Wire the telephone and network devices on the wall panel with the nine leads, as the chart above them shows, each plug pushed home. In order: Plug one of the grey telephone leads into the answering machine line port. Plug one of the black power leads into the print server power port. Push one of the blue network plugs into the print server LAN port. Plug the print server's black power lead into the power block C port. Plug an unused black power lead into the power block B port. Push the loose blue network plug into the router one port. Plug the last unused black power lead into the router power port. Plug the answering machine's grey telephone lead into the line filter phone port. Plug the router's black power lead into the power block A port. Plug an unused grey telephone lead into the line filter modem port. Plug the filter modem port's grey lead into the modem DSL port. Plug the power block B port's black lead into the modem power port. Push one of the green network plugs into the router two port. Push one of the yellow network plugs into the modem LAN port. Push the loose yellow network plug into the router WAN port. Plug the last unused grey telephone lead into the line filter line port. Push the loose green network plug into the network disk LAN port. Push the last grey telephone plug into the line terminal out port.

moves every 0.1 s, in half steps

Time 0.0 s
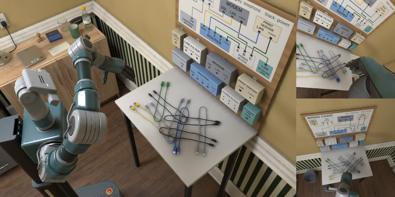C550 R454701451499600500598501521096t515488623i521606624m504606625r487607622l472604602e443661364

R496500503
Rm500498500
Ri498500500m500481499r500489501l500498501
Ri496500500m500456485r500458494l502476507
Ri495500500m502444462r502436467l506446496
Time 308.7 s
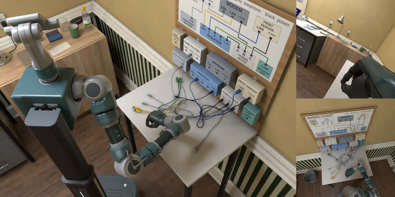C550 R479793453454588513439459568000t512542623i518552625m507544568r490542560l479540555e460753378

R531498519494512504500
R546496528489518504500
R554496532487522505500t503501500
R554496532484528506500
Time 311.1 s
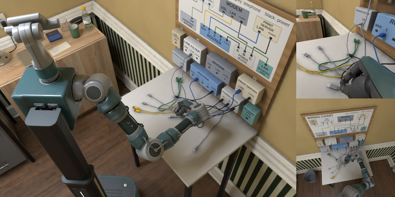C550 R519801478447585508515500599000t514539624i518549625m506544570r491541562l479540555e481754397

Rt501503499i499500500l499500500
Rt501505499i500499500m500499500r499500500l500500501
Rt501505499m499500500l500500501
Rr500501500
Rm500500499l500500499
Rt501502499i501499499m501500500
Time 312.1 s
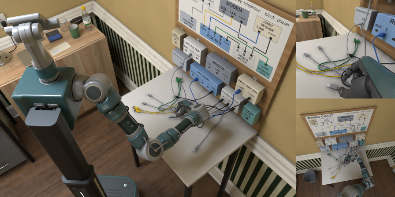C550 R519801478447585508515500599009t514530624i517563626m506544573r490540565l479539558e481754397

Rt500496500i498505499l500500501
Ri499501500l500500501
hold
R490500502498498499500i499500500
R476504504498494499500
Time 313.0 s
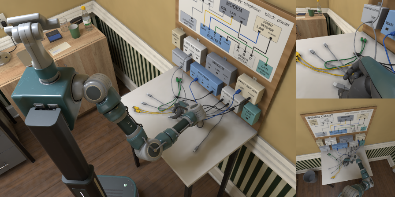C550 R513806478447585504508500600012t514528624i515566625m507544574r490540566l478539560e480755397

R496520500500498500500
R498516499
R498512499
R497508501
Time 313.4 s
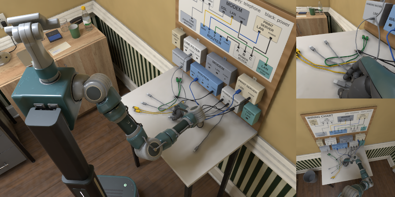C550 R513810478447585503507500600011t514529625i515566625m507544574r490540566l478539560e480756399

R497504501
hold
hold
R498502499504500500500t500500499
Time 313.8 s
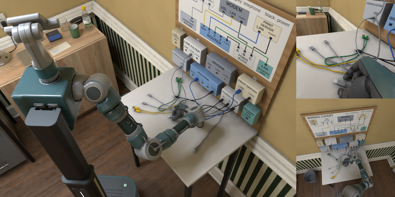C550 R513810478447585504507500600011t515529625i515566625m507544574r490540566l478539560e480756399

R496502498509500500500t500504499i500498500
R496502498509500500500t500505500i501496500
Rt499504500
Rt499503500i501495500
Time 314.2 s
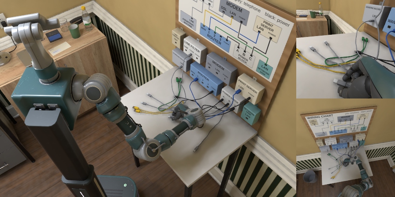C550 R513810478447585507507496600006t516532624i516563626m507544574r490540566l478539560e478757399

Rt498504500i500496500
Ri500496500
Rt498504500i500495500
Rt498505500i500495500
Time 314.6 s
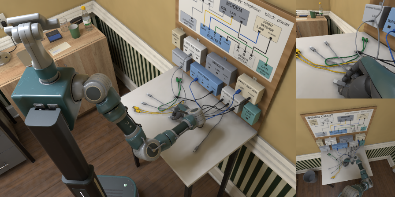C550 R513810478447585507507496600002t517534625i516559626m507544574r490540566l478539560e478757399

Rt499505498i501496498
R497502501t499513495i502488495m500500498r500501498l501501498
Rt501521491i504481491m500500497r500500497
Rt501521491i504480491l501501497
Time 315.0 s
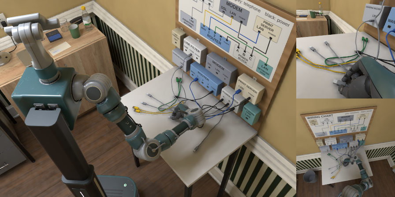C550 R513810478447585507507496600000t517536624i518558625m507544572r490540564l479540558e478757399

Rt501520492m500500497r500500497
R497502501t500513495i498486494m500500497r500500497l500500498
Rt502515495i494484493m500500497l500500498
R494496499t505516494i496482492m500500497r500500497l500500498
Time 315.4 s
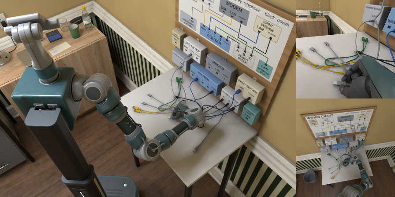C550 R513810478447585508507495600000t515537623i517558625m507544569r491540561l479540555e478757399

R491488496t505519493i502479491m500500497l500501498
R480478491t504516494i502482493m500500497r500500497l500501498
R470474484t503510497i497488496m500500497l500501498
R454478472t504508498i498491497m500500497r499501498l500501498
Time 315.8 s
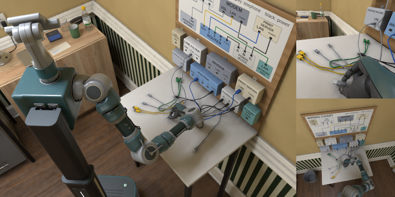C550 R509806476447585508507496600000t517536624i516558626m507544565r491540558l479541553e476757395

R440482458m500501498l500501498
R424486444i501491497
R415486436t501511496i501489496r500502499
R413474435500502500500t501514495i502487495
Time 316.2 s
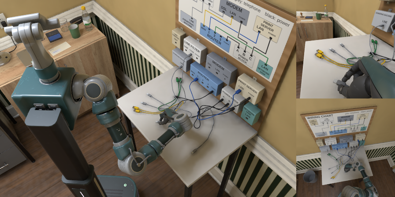C550 R495803466448585508507495600001t518536624i516558625m507545563r490541557l478542551e463755382

R420464445498504499500t501516494i502485494
R449472467t502517494i503483493
Rt502519493i504481492
R499500502t502520492i504480491
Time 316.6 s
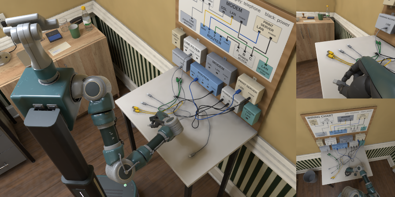C550 R485798458448585508509496599000t518537624i518558626m507545563r490542556l478542551e452751373

Rt501514496i501486495m500500499r500501499
Rt501508498i497490497
Rt503508497
Rt504509497i501491497
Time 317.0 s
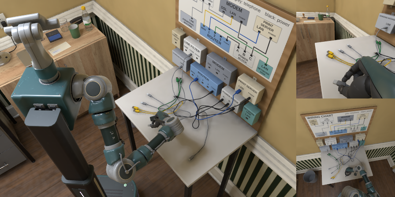C550 R485798458448585508509496600001t517536624i516558626m507545562r490543556l478542551e453751373

R496500503
hold
hold
hold
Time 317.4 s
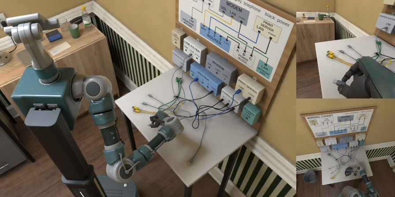C550 R485798458448585508509496600001t518536624i516558626m507545562r490543556l478542551e453751373

Rt501509498
hold
hold
hold
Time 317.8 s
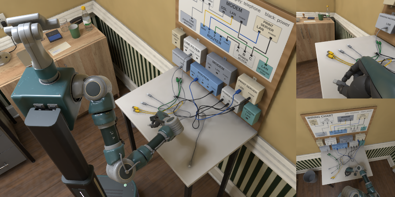C550 R484798458448585508509496600001t518536625i516558626m507545562r490543556l478542551e453751373

hold
hold
hold
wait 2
R500468509494514495500
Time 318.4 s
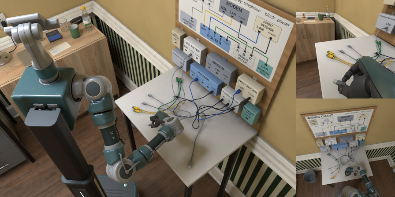C550 R485798458448585508510496599001t518536625i516558626m507545562r490543556l478542551e453751373

R505438518486528491500t500509497
R511430523485534489500
R518442528485534489500t500510496i501490496
R523450531487536490500t501509497
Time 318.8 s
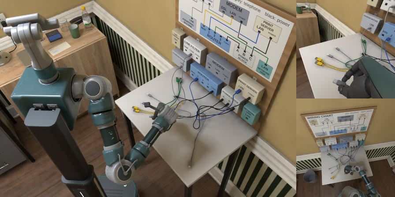C550 R488785463458590510533505594000t517536624i516558625m507545562r490543556l478542551e453748370

R524456533487536490500i501491497
R522460533490536489500
R519462531490538489500
R519466529492538489500e514524531
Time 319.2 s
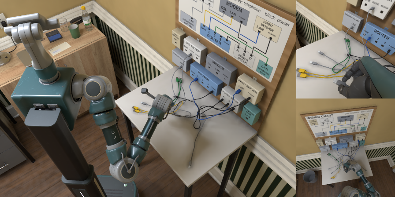C550 R494776469468594513558508581001t517536624i516558625m507545562r490543556l478542551e456750373

R519468531492538489500i502489496e520528538
R519470531492538489500i502490497e524528542
R519470531494538490500
R519472531495538491500t501511497i502489496
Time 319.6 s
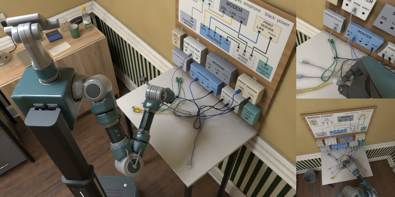C550 R499770476479596516578507562001t517536624i516558626m507545562r490543556l478542551e460756382

R519472531495538491500t500509498i501490497
R519474531497538492500
R519476531497538492500t501510496i501490496
R518476528497538492500t501509497i501491497
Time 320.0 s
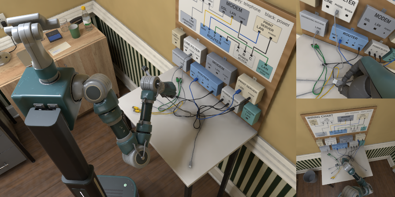C550 R503765482489598519592503538001t517536624i516558625m507545562r490543556l478542551e466761394

R517476530499538493500
R519478531502538492500
R519478531502538492500
R517478530502540492500
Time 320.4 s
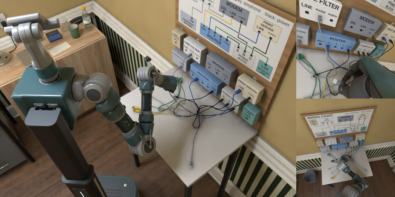C550 R508761488500598521599497511001t517536624i516558626m507545562r490543556l478542551e473764408

R517478530503538493500
R518480528504534495500
R517482526505530494500e496512569
R515484525505530494500e445534598
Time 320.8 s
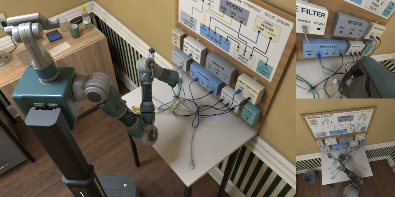C550 R513757494510597523599493486001t517536624i516558626m507545562r490543556l478542551e476765422

R514484527504534495500i502489496e423536616
R516480532507536494500t501511496i502487495e436520613
R521480534510538494500t502514495i503485494e451506603
R524480533510538494500t502516494i503484493e453496600
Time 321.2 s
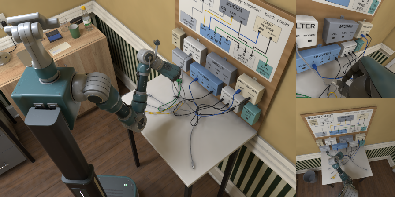C550 R518753501520595525591491460000t517536624i516557625m507545562r490543556l478542551e462770445

R523478535511538494500t502518493i503482493e457488597
R522476537512536493500t502520492i503480492e474480583
R526478539514536493500e495476571
R530478540514536493500t502515495i503484494e508470563
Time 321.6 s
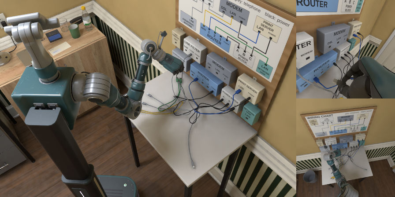C550 R523749509529592527580492440000t517537624i516558625m507545562r490543556l478542551e457767463

R535478543516536494500t501508498i501490497e512464563
R538482547516534494500i501491497
R539494543515530496500
R538504536512522497500
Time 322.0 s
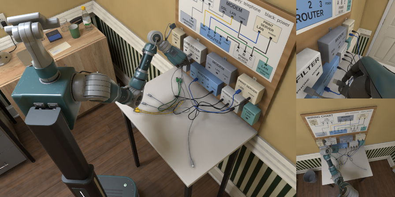C550 R531746519539588528562497422001t516536624i516558626m507545562r490543556l478542551e458759476

R536508526508514497500
R533508520
R524504516
R513502510502500501500t502509497e500488513
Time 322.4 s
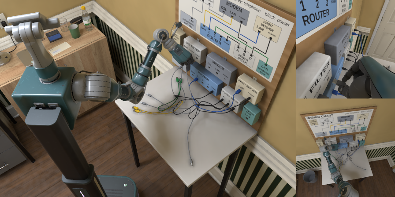C550 R539748524541587528557499418001t516535624i516558625m507545562r490543556l478542551e461756479

R505500504e497492512
hold
hold
hold
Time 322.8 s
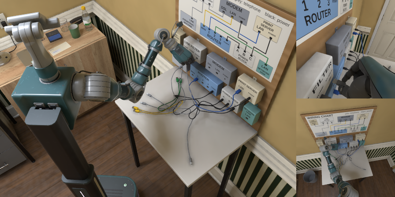C550 R540748525541586529557500418001t517536624i516558625m507545562r490543556l478542551e460755481

hold
hold
R497496496
R498496495
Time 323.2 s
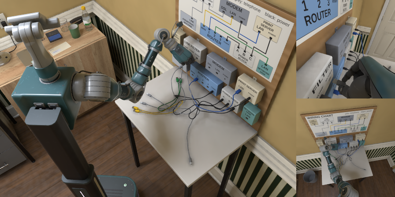C550 R540748525541586529557500418001t517536624i516558625m507545562r490543556l478542551e460755481

hold
hold
hold
hold
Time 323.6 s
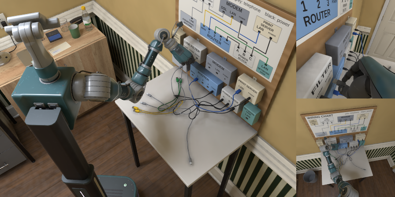C550 R540748524541586529557500418001t517536624i516558625m507545562r490543556l478542551e460755481

hold
hold
hold
hold
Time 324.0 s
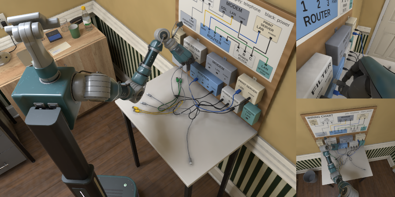C550 R540748524541586529557500418001t517536624i516558625m507545562r490543556l478542551e460755481

hold
R499502497503496493500
R499504497507492486500
R499506497510492483500
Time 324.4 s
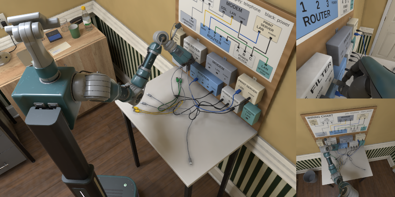C550 R540748524544584532559499420001t517536624i516558625m507545562r490543556l478542551e459757478

R500506496509492485500
R504504500505496489500
R507500503
R508498506
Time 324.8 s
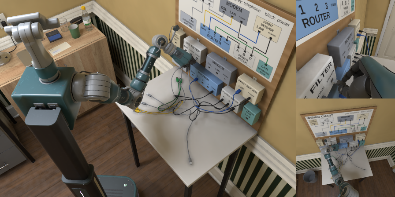C550 R542749525549579537562498421001t517536624i516558625m507545562r490543556l478542551e458760475

R505498504
R502498501
R500498500
R502498501
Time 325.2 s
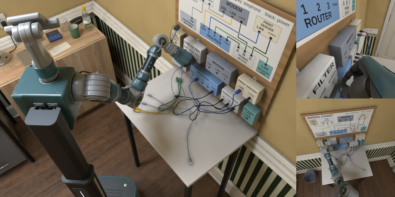C550 R543749526549579537562498421001t517536624i516558625m507545562r490543556l478542551e459760475

Rt501510497i502489496
Rt502512496i502487495
Rt502514495i502485494
R498498499t503516494i503484493
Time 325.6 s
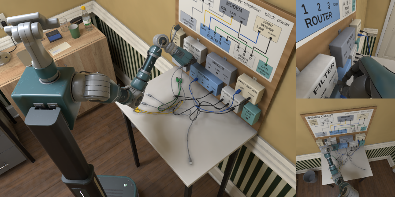C550 R543749526549579537562498421000t516536624i516557625m507545562r490543556l478542551e459759475

Rt503518494i503482493
Rt504520493i504480492
hold
R499496502i502479491
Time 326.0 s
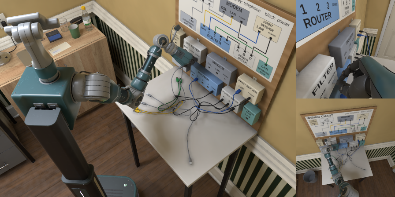C550 R543749525550579536561498421000t517538624i526557626m507545562r490543556l478542551e459759475

R500492504t502517493i496477489
R500494504t501516493i494486493
R498492499503498499500i495490495
R495494496510498489500t502494503i495507503m499499512r500497511l501497509
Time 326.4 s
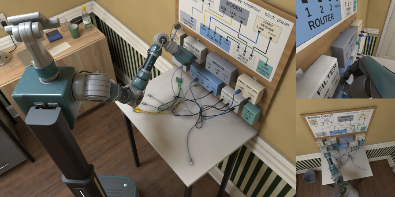C550 R544748527549578537562498422000t513546621i522549623m507545562r490543556l478542551e459759476

R494500495517500479500t502496504i494504503e499524460
R494504495519500474500t503498503i496501502r500498509e507530443
R496504494518500475500t502501501i499497500e505526447
R497502496514500484500t502511497i502488496m500500499r500500499l500501499
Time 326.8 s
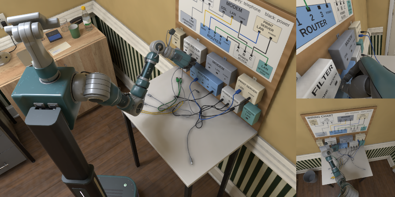C550 R543748526562563547562498421000t514541625i516553626m506544574r490540566l479539560e459764466

R496500500t503518493i504481492m500500497r500500497l500500497
Rt502511496i502489496l501500497
Rt502505498i501495498m501500497r500500497l501500497
Rt501504499i501496499m501500497r500500497
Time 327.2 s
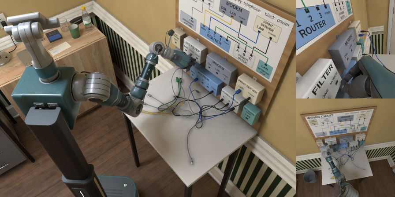C550 R543748527562562548562499421000t514542624i517552626m506544571r490540563l479539557e459765465

R495498496i501496499l500500498
R481496484t501500499i500500499m500500499r499500500l501500500
R464496468t501492499i499507500m499500503r500500502l500500502e496514471
R457502446494496504500t501488499i498514500m499500505r500501504l500500504e497522450
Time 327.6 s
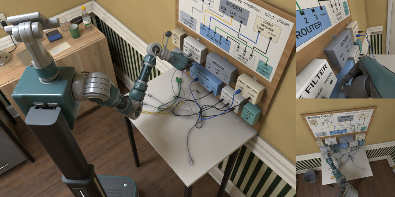C550 R540748524562562548562499421000t514539624i517552626m506544569r490540562l479539556e457767463

R463512429486492507500t501489500i498516501m500500505
R481520432480486510500i499509499r500500502
R499524442475482515500t500497500r500500502l500500501
R511528454474480517500
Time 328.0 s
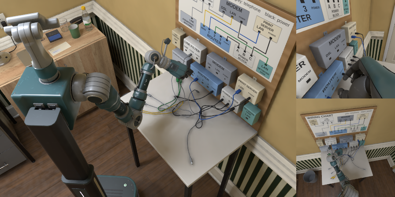C550 R535752510553572545569493428011t515528624i515565626m506544574r490540565l479539559e457771451

R512530461474478517500
R510532469476478518500e526498464
R508536473476478518500t500501501
R507542481478478518500
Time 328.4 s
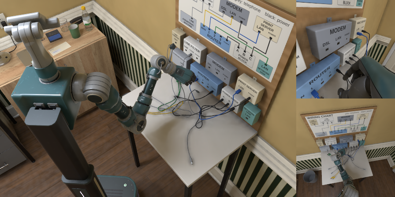C550 R537760504537585538581491441011t515528624i515565626m507544574r490541566l479539559e462771444

R506544487479476517500t500501500
R504548495481474517500
R504554500483474518500
R506564507484476519500
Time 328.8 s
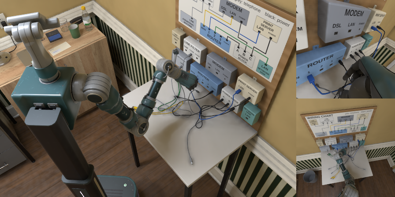C550 R538773502517594529592496460010t515529624i515565626m507544574r490541566l479539559e465770440

R505574509485480517500e515498487
R504572511491488509500
R504564511
R501550512
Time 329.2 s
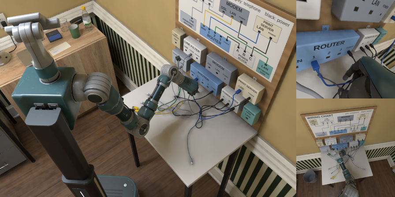C550 R540786505509597524594500467010t515529624i515565626m507544574r490541566l479539559e465770438

R500540509
R500522504
R498508499
hold
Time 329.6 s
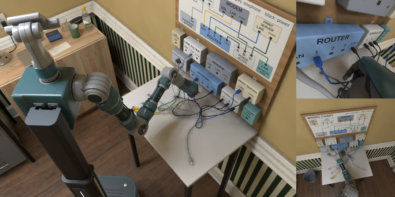C550 R540792506509597524594500467010t515529624i515565626m507544574r490541566l479539559e464771438

hold
Rt500502500i500497500
Rt500504500i501495500
R498498499i501495500
Rt500504500i501494500
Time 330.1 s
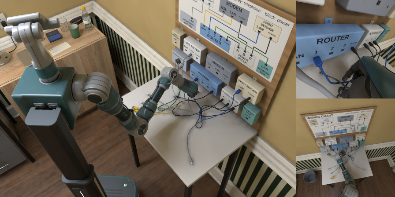C550 R540792506509597524594500467005t515532624i516561626m507544574r490541566l479539559e464771438

Rt500503500i500495500
Rt500503500i500495500
Rt500504500i501494499
Ri501494499
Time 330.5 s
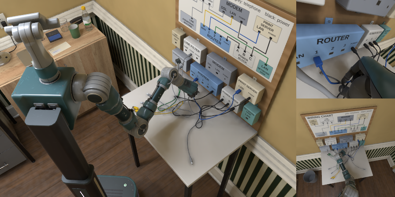C550 R540792506509597524594500467000t515536624i516555626m506544574r490541566l479539559e464771438

Rt500504500i501494499
Rt500505500
Ri501494499
Rt500507499
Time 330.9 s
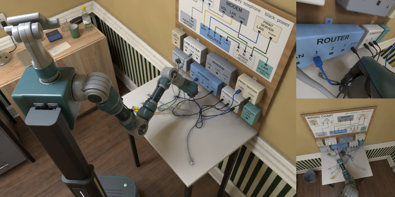C550 R540792506509597524594500467000t515537625i517553626m506544574r490541566l479539559e464771438

Rt500505499
Rt501510497i501489497m500500499r500500498l500500499
Rt501515495i502483494m500500497r500500497l500500497
Rt502517494i503481493l501500497
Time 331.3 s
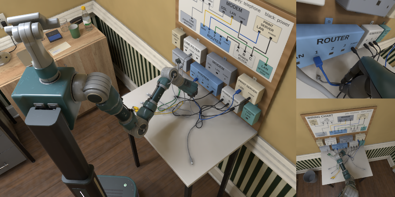C550 R540792506509597524594500467000t515538625i516552626m507544573r490541565l479539558e464771438

Rm500500497r500500497
Rm500500497r500500497l501501498
R499496497m500500497l500500498
R497488496m500500497r500500497l500500498
